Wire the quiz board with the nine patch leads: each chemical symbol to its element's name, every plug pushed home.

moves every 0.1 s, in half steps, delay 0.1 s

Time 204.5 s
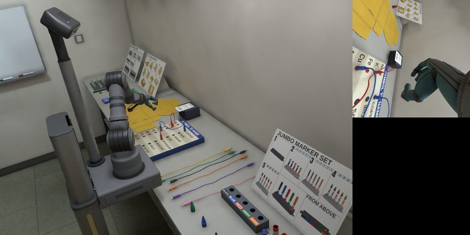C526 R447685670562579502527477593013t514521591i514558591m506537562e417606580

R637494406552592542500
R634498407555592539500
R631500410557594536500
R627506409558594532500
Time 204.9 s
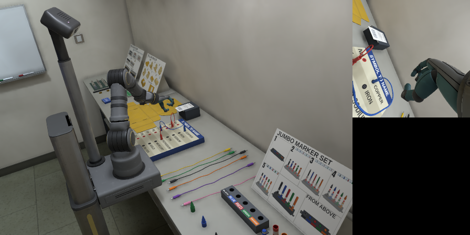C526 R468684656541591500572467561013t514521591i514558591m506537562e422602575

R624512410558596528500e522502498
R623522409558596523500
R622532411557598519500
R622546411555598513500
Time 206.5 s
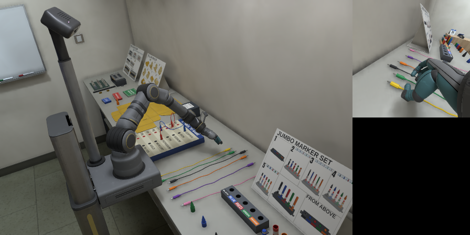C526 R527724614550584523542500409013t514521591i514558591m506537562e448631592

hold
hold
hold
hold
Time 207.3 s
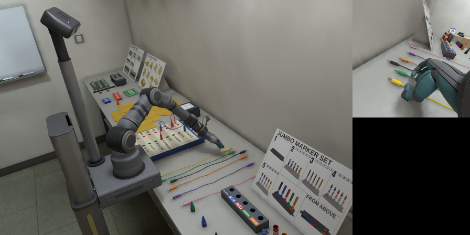C526 R529730615550584522541500409013t514521591i514558591m506537562e450636593

R537546515
R530544512
R519538506
R512530503
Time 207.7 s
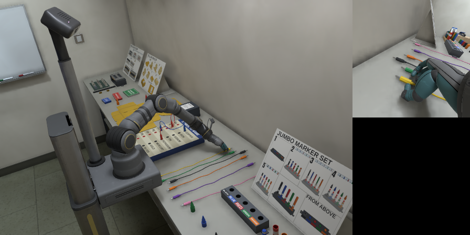C526 R535737617549584521540499409013t514521591i514558591m506537562e455645593

hold
R502510501
hold
hold
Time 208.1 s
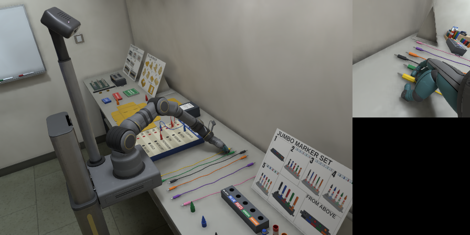C526 R536740618549584522541500409013t514521591i514558591m506537562e456649593

hold
hold
Rm499500500
hold
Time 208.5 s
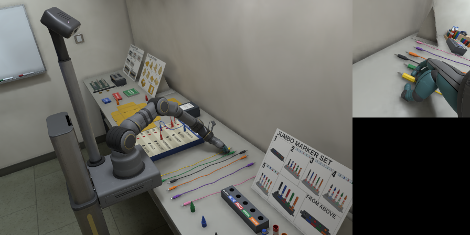C526 R536740618549584522541500409013t514521591i514558591m506537562e456649593

Rt500505500i500495500
hold
hold
Ri500495500
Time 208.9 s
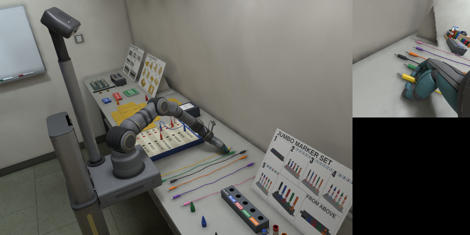C526 R536740618549584522541500409008t514525591i515554592m505536562e456649593

Ri500495500
Rt500501500
Rt501502500i501495500
Rt500503500i500500499
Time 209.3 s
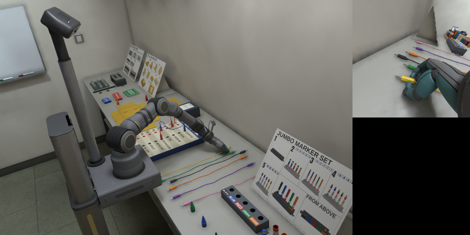C526 R536740618549584522541500409004t514527591i515550592m505536562e456649593

Rt500500499i500498499
Rt501504497i501495497m501500498
Rt501507496i502491496m501500497
Ri502491495
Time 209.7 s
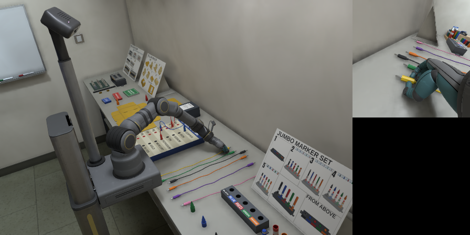C526 R536740618549584522541500409003t515527590i515549591m505536561e456649593

Rt501509496i502491496m500500497
Ri501492496
Rt500506498i500494498m500500497
Rt500504498i498497498
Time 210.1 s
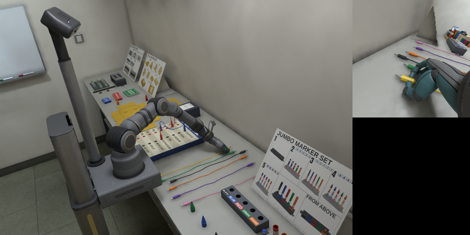C526 R536740618549584522541500409002t515527590i517548591m505536558e456650593

Ri499497499m500500497
hold
hold
hold
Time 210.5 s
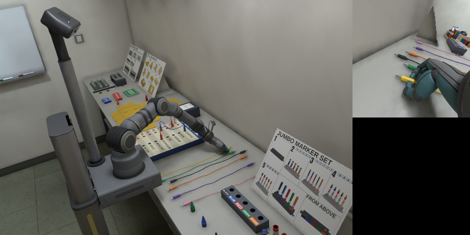C526 R536740618549584522541500409003t515527590i515548592m506537555e456649593

R501484498i501496498m500501499
R501468498t501506498i501494497
R501446498500498500500t501507497i501493496m500501499
R501426498499494497500e482440497
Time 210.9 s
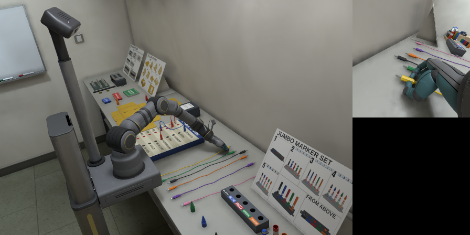C526 R536738618549584522541500409003t515527590i515548592m505537554e456648593

R501404498497480492500t501508497m500500499
R498386499493464484500
R493368501492444482500t501508496i502492496
R481358510494428483500t501509496
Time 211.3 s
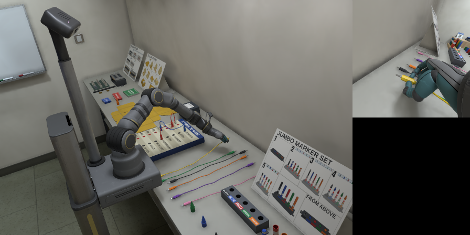C526 R536723618551582526552495415002t515528590i515548591m506538553e451636592

R453370531494412493500t500508496e410382466
R424394549491402505500t501510495i501491495
R400426566484396517500t501511494i501489494
R391454573476396523500t502513493i501488493e449436456
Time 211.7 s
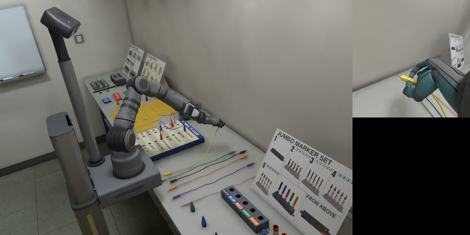C526 R528702624537581545585490448002t515528590i517548592m506537553e438618588

R401474570470408522500t502514492i502487492e434476497
R414484565465422518500t502516491i503486491e422508529
R424488560461432512500t501515492i503487492e422526544
R423488564450432506500t501510495i502491495e420542550
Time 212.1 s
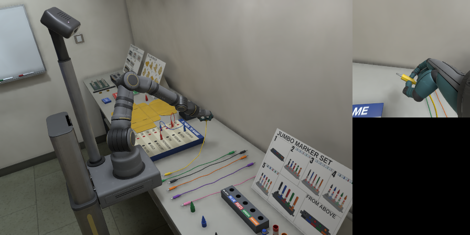C526 R512698636505591541600496496002t515528590i515547591m506537553e428611585

R414492569436430498500t500507497i501493497e416556553
R407496575424430487500
R402498577415434475500
R400502576413440463500
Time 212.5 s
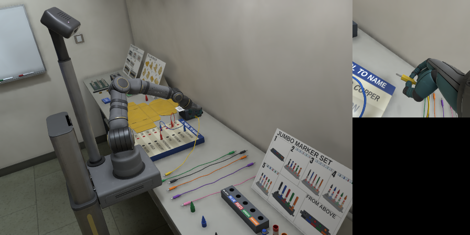C526 R498698646497600507594501534002t515528591i515548592m506537553e415619593

R400506576413444452500
R399512574419448444500
R403518571426454438500
R411528561438460441500t501508496
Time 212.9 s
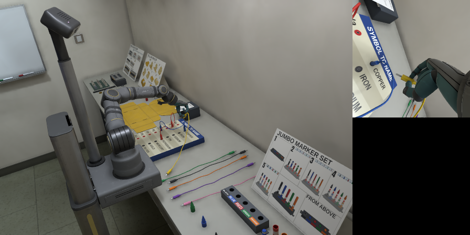C526 R483699656525590465579501561002t515528591i515548592m506537553e400635600

R426538550447466444500
R448552533460474456500
R472566517470482467500e486594499
R489572506482490480500e497578497
